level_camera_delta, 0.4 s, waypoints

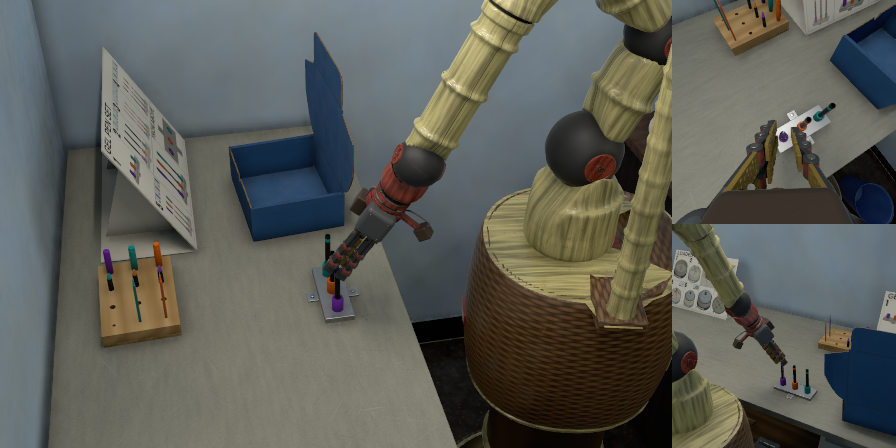R 9 1067 1265, -44 88 16, 30 -2 96, 22. Base. Camera 1193, 0 61 79, 100 0 0

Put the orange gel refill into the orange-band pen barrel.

R500495500500500500501
